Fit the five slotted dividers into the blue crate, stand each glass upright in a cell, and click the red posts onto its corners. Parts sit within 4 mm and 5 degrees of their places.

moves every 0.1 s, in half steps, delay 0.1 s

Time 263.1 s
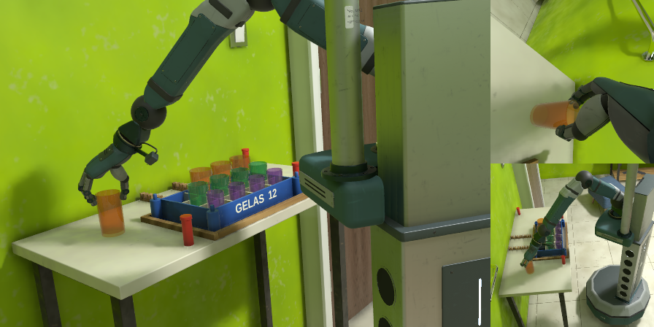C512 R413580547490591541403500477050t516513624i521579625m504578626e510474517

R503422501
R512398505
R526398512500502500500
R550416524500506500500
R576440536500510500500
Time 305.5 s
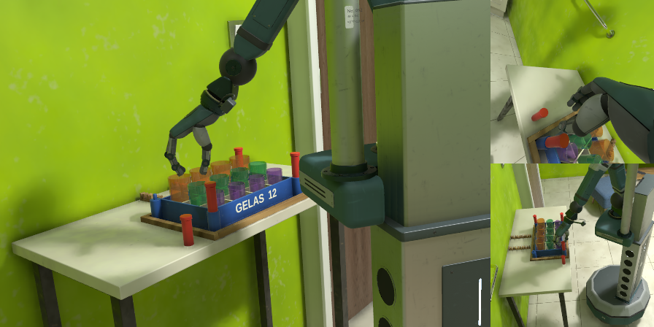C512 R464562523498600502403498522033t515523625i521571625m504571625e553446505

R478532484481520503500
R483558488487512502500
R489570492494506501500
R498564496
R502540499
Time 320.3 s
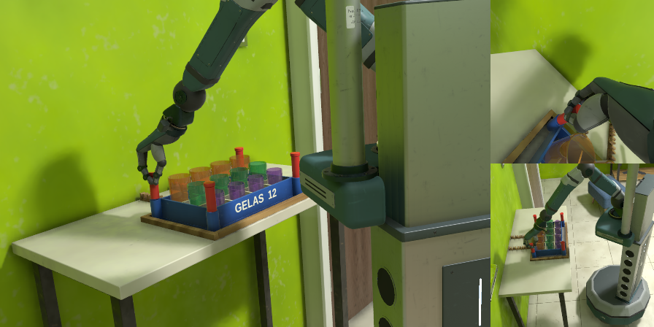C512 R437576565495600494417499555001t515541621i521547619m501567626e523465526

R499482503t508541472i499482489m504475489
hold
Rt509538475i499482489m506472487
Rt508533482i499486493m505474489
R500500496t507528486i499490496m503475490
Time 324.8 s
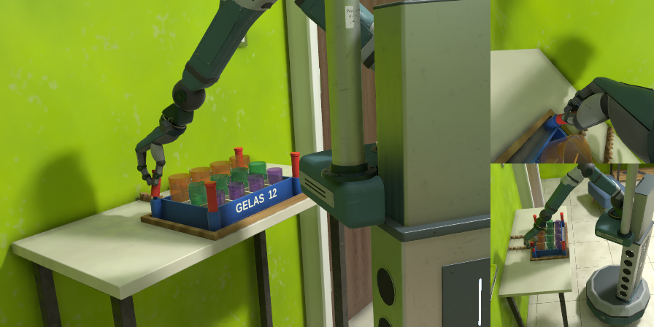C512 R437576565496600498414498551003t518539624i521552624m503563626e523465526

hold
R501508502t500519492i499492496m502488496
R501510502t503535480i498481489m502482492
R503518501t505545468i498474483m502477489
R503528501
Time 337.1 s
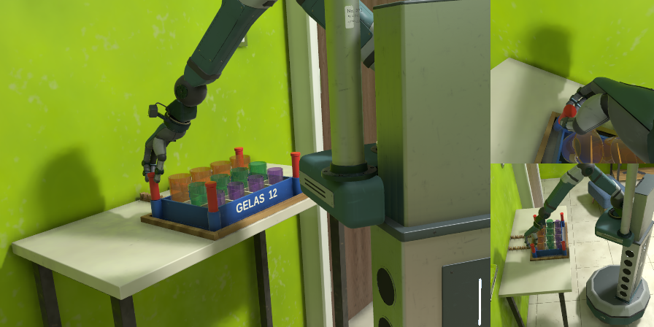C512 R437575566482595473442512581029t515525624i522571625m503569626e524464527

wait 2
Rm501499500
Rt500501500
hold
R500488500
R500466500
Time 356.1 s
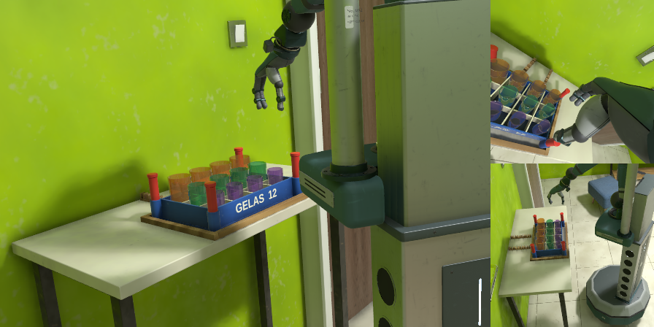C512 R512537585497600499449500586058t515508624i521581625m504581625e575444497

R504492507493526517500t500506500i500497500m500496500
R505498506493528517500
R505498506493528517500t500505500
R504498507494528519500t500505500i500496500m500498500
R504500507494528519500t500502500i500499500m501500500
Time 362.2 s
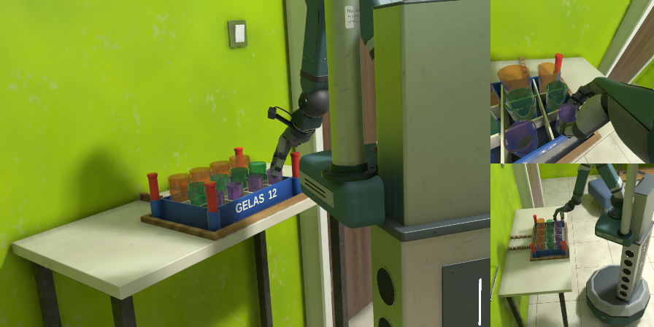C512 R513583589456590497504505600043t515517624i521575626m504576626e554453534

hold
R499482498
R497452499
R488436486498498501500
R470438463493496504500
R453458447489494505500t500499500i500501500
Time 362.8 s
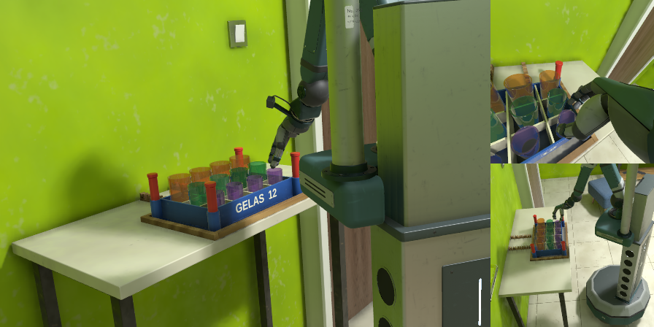C512 R511573586455589496503506600045t515517624i521576626m504577626e559448522

R442482438486492507500
R447508444488494506500
R466528463493496504500
R482532482
R492518493498498501500
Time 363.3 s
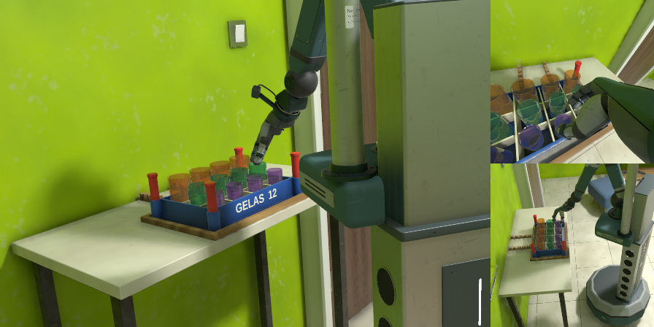C512 R500573574452587485498515599046t515516624i521577626m504577626e556448520

hold
hold
hold
hold
R500520500502498499500
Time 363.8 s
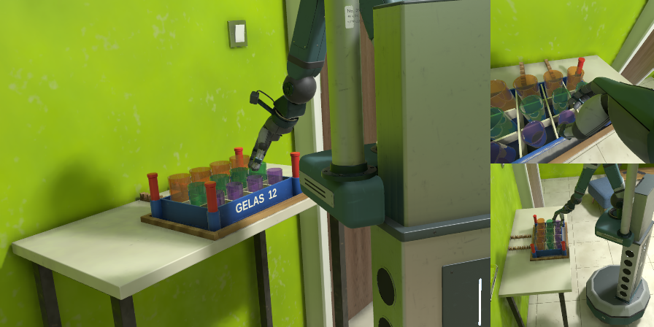C512 R499574573452586485497516599046t515516624i521577626m504577626e556448520

R499540498504496500500
R500542500503498501500
R500532500
R502518499
hold
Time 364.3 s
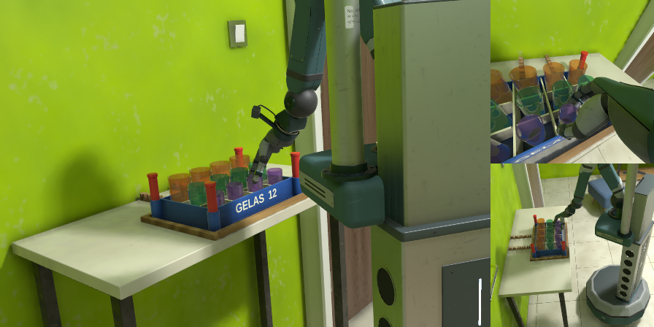C512 R499582573452587486496514599046t515516624i521577626m504577626e549452528

hold
Rt500505500i500495500m500495500
hold
Rt500505500i500494500m500495500
Rt500504500i500494500m500494500
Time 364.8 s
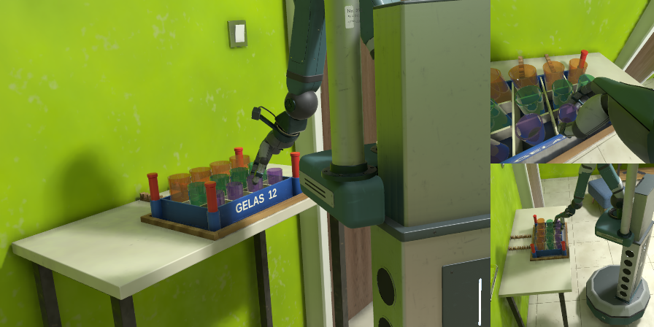C512 R499582573452587486496514599039t515519624i521573626m504573626e549452528

Rt499500500i500499500m500499500
Rt500506499i500497499m500498499
Rt501511498i499495499m500498499
Rt501515497i499492498m500496498
Rt501513497
Rt501513498i500490498m500494499
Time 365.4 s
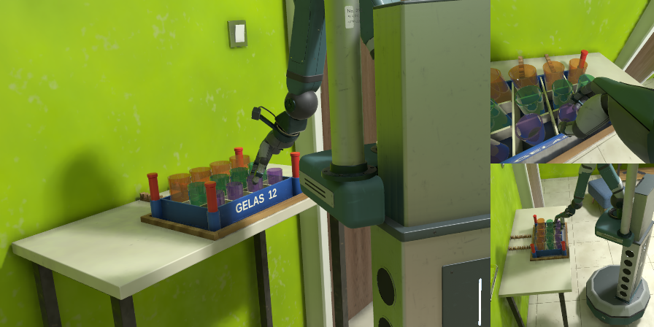C512 R499582573452587486496514599035t515521624i521571625m504572625e549452528

hold
hold
R500496500t501514497
R501494502
R503496505500502500500
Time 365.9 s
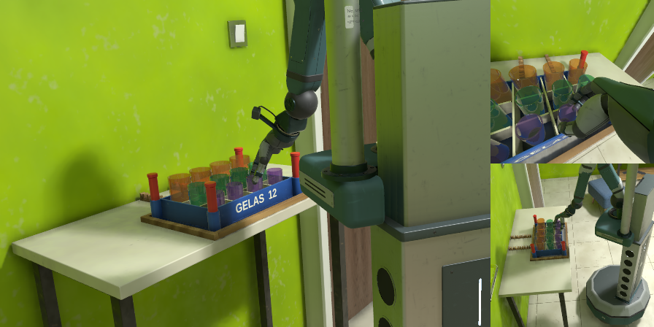C512 R499582573452587486496514599035t515521624i521571625m504571626e550452528

R506500508
R505504506500502500500
R502504504
hold
hold
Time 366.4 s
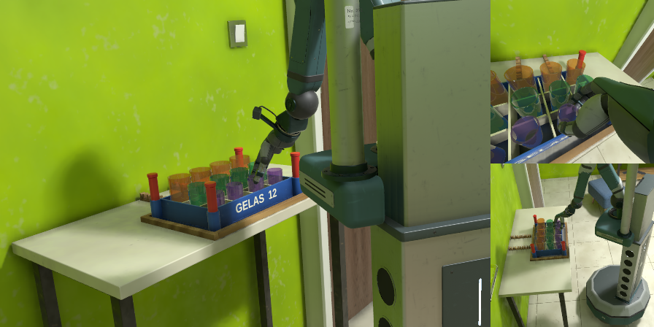C512 R500582574452587486497514599035t515521624i521571625m504571626e549452529

hold
Rt500507499i500496499m500498499
Rt501500500i500499500m500499500
Rt500498500i500502500m500502500
Rt500496500i500504500m500504500
Rt500497500i500504500m500505500
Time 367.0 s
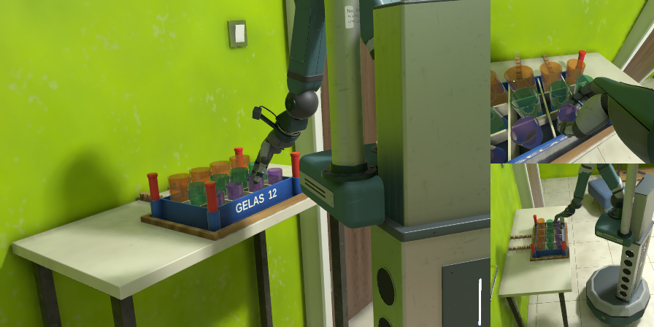C512 R500582574452587486497514599039t515518624i522572626m504572626e549452529

Ri500503500
hold
Rt500501500i500501500m500501500
R500482500t500501500
R500446500
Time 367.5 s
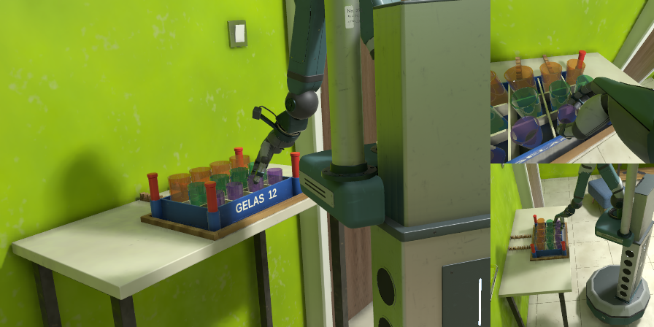C512 R500581575452587487497514599045t515517624i522576626m504577626e550451527

R498432496501494497500m500500499
R493448490505484493500
R488472490510476488500t500499500i500501500m500501500
R487486493513472487500m500501500
R489492492513472487500
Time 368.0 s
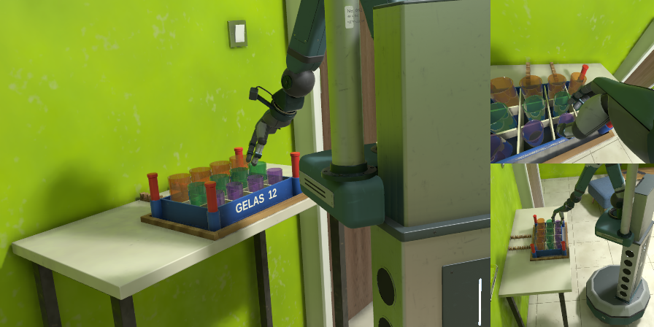C512 R499570573459590486485509599045t515517624i522577626m504577625e558447517

R489496492512472485500
R489498492514470484500
R491498491515470486500
R490498489515472486500
R488498490513472487500
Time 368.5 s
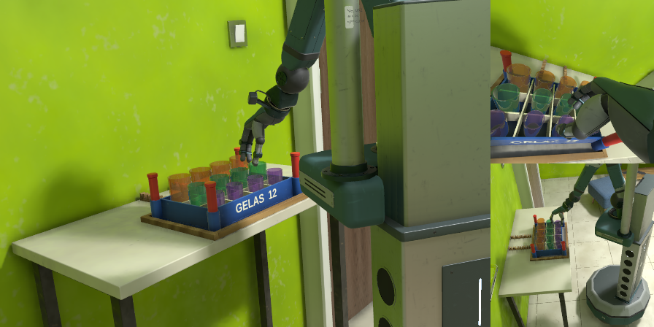C512 R497569571477597490457499590046t515516624i522577626m504578625e558446515

R487500488513470487500
R487500488516470487500
R489500488516470487500
R490500489513472487500
R487498488513472487500
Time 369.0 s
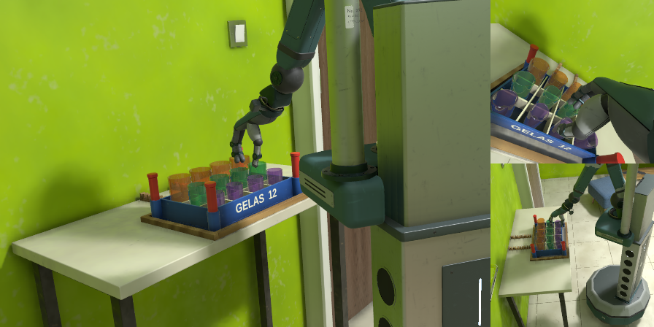C512 R495569568491600500434494575046t515516624i522577626m504578625e558446515

R489500488514470488500
R489500488516470487500
R489500488516472487500
R489500488514472488500
R491500487516472487500
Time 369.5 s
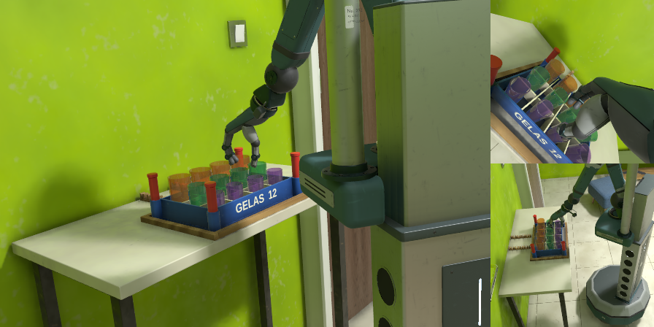C512 R492569566501599513416494553046t515516624i522577626m504578625e557446514

R491500487516470487500
R489500488517470489500
R489500488517472489500
R491502487516472487500
R491502487516472487500
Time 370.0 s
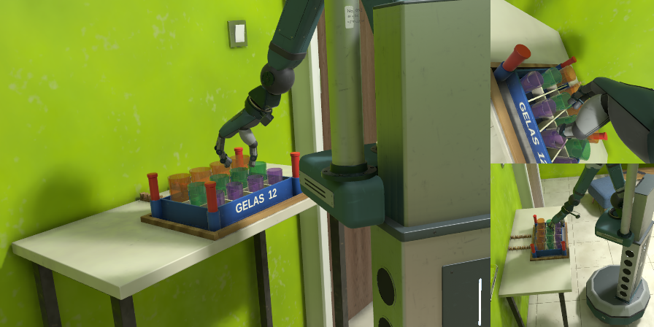C512 R490569563506595530404497527046t515516624i522577626m504578625e556446513

R491500487517472489500
R491500487517472489500
R492502488517472489500
R494504492519472488500
R495502491519470488500
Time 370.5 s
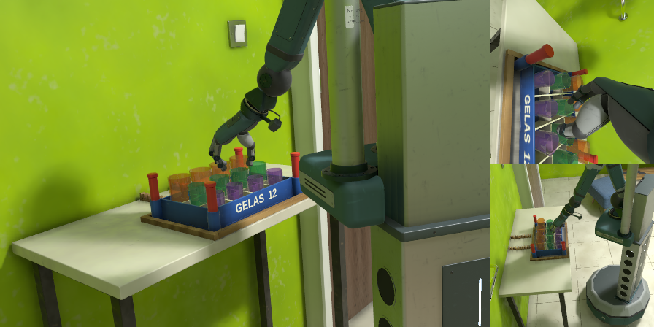C512 R488569561505588547400505501046t515516624i522577626m504578625e555447512

R495512491515476490500
R493528490508486494500
R494530492504494498500
R497516495500498500500
R501504497
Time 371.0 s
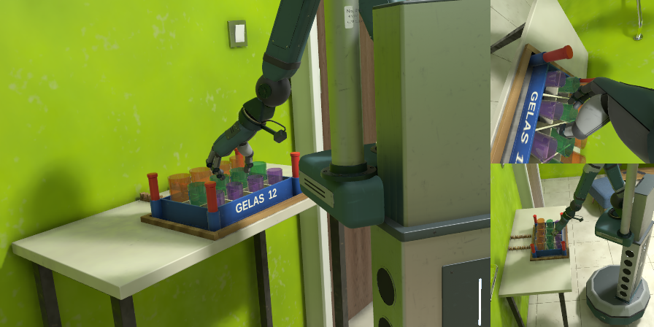C512 R487574560503584554401511489046t515516624i522577626m504578625e550448514

hold
hold
hold
hold
R499520498499502503500
R499538498497506504500
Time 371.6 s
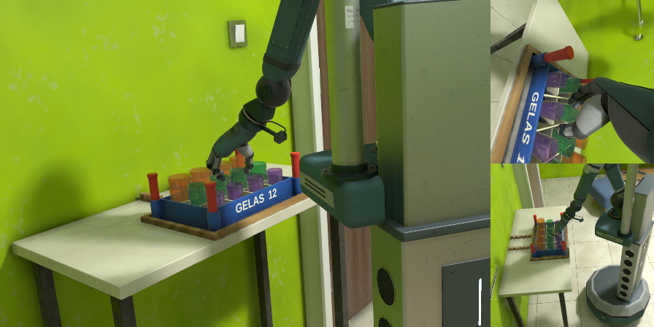C512 R487574559503584553401510489046t515516624i522577626m504578625e548449515

R499542498
R500536500
R500520500500500500500
R500506500
hold
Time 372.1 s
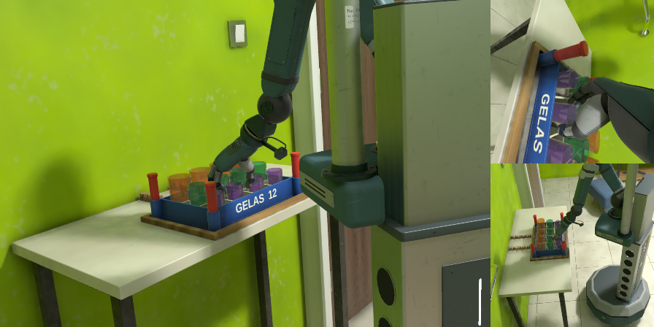C512 R486583559503585552401509491046t515516624i522577626m504578625e542452520

Rt500505500i500495500m500495500
hold
Rt500505500i500494500m500495500
Rt500504500i500494500m500495500
R500500500t500499500i499500500m500495500
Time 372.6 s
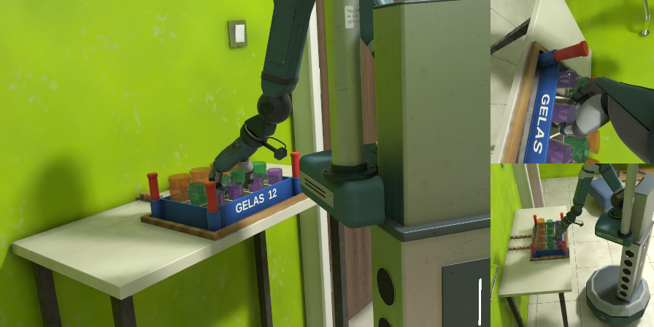C512 R487583559503585552401509491037t515519625i522572626m504572625e542452520

Rm500498500
Rt500506499i499496499
Rt501512498i500492498m500499499
Rt500510499i500494499
Rt500510499i500494499
Rt500510498i500493499m501498499
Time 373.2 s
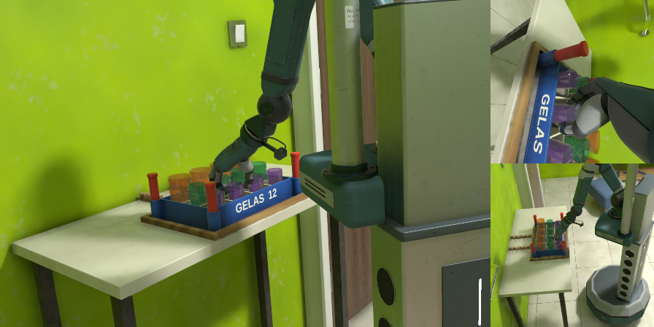C512 R487583559503585552401509491036t515520625i521571625m504571625e542452520

Rt501510498
Rm500497499
R500498500t501510498
R500480500i499492498
R500462500
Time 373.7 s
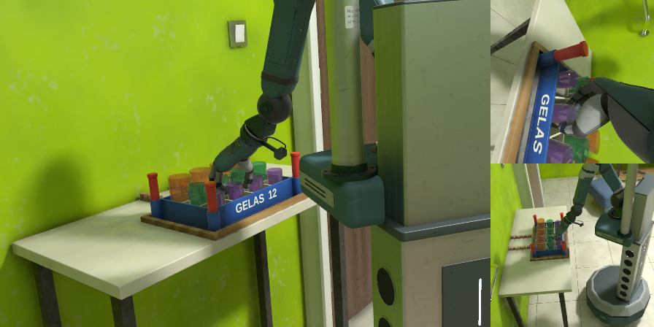C512 R486581559503585552401509491035t515521624i521572626m504571625e543451519

R504452500t501511498
R504450500i500491498
R505452502500502500500t502513497i500490498m501496499
R506458504
R504476504500502500500
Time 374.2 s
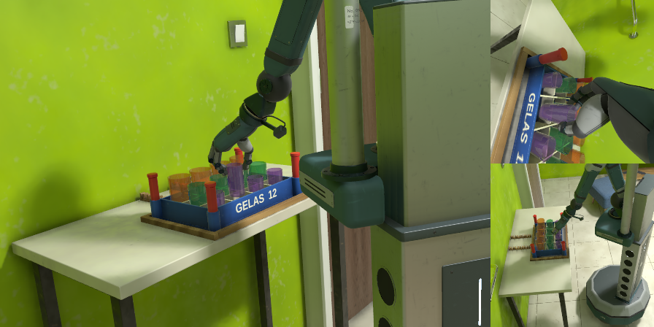C512 R487570559503585552401508492035t516521624i521571625m504571625e553447513

Rt501513498
R500498500
hold
hold
hold
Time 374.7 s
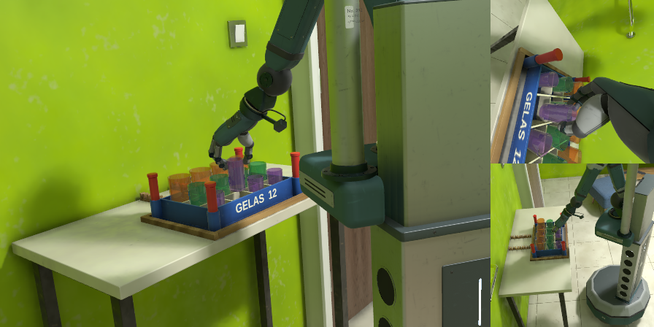C512 R488568560503585552401509492035t516521624i521571625m504571625e556446511

hold
R498518501
R496538500497500499500
R496554500
R500558500
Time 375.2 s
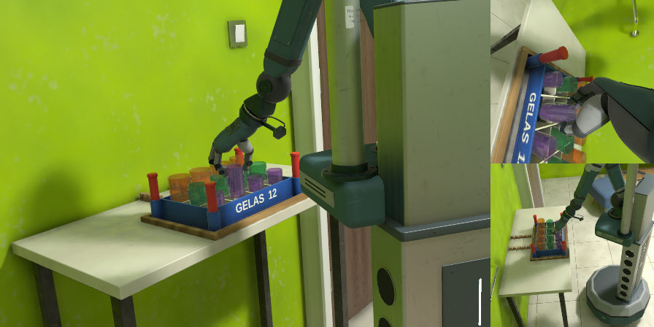C512 R487575560504586551401509493035t516521624i521571625m504571625e549448515

R502550499
R500538500
R500520500
hold
R502502499500500500500
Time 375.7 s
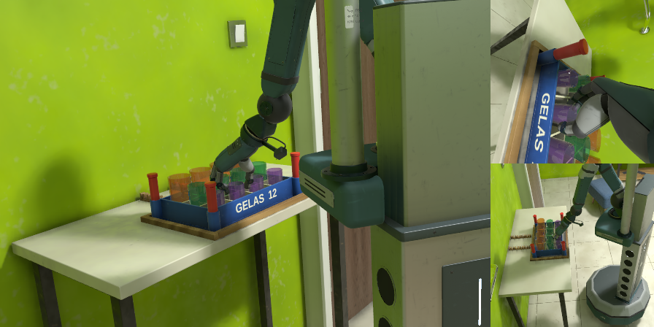C512 R487583560504586551401509493035t515521624i521571625m504571625e542452520

hold
Rt501510498i500493498m500498499
Rt500503500i500498500m500499500
Rt500499500i500501500m500501500
Rt500497500i500503500m500503500
Rt500496500i500505500m500505500
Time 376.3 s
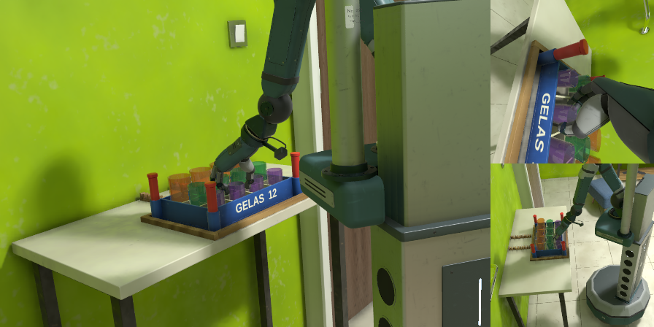C512 R487583560504586551401509493038t515519625i521572625m504571625e542452520

hold
Ri500504500m500503500
Ri500502500m500502500
R500494500
R498466496t500501500
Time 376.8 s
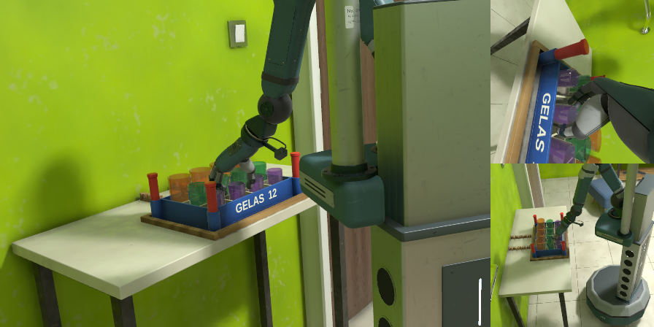C512 R487583560504586551401509493046t515515625i521577625m504577625e542452520

R491440487499496498500
R472446463496488496500
R451468442491482491500
R445488440490482489500
R458498447493486490500
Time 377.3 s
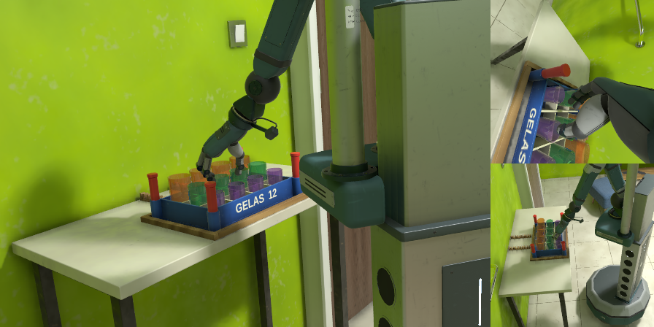C512 R479573549504588548403514481046t515516625i521577625m504577625e549448511

R477508467496492496500
R491514487
hold
R499504498
hold
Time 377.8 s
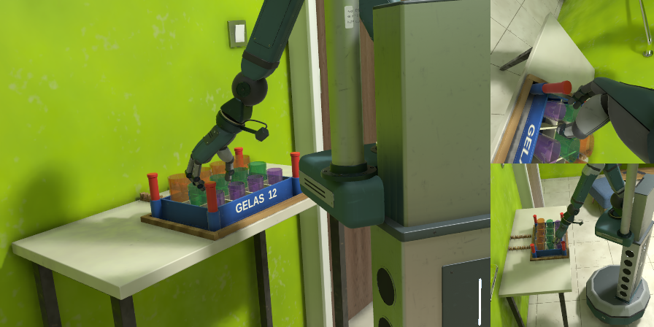C512 R476575545504589546404516478046t515516625i521577625m504577625e546449511

hold
hold
R499518498
R500534496
R499540498
R500534500
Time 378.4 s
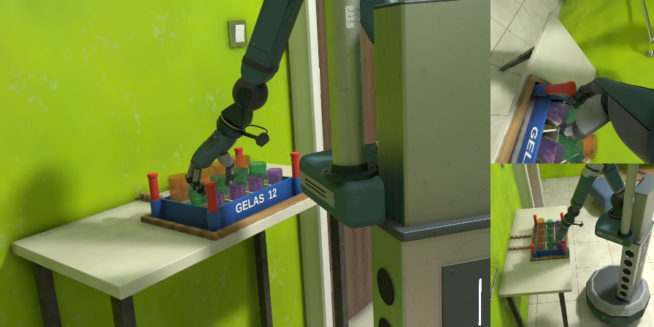C512 R476580545504589546404516478046t515516625i521577625m504577625e541451513

R502518499
hold
R500500500
R500500500t500505500i500495500m500496500
hold
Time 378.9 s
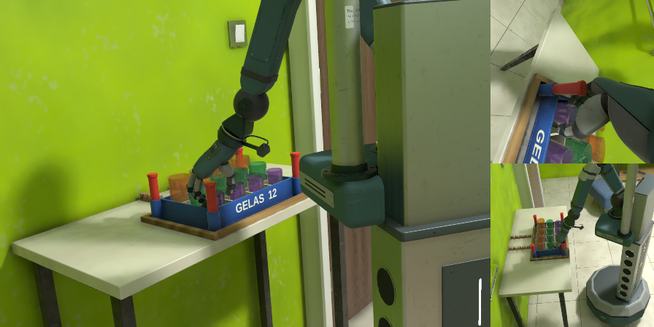C512 R476583545504589546404516478046t515516625i521577625m504577625e539452514

Rt500505500i500495500m500496500
Rt500505500i499500500m500496500
Rt500500499m500496501
Rt500499500m500499501
Rt500505499i500495499m500500499
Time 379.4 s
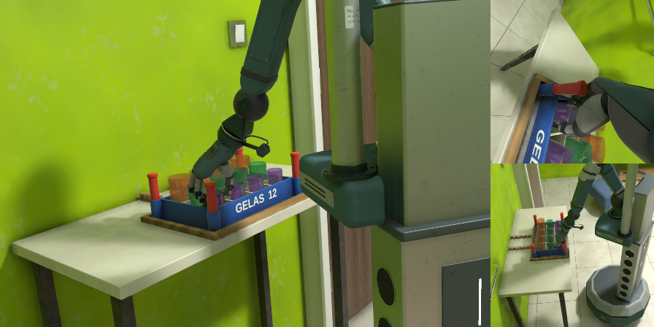C512 R476583545504589546404516478038t515520625i521575625m504572626e539452514

Rt501512498i500493499m500499498
Rt501509499i501495500m500499499
Rt501509498i500495499m500498499
Ri500493499m500497500
Rt501509498m500496499
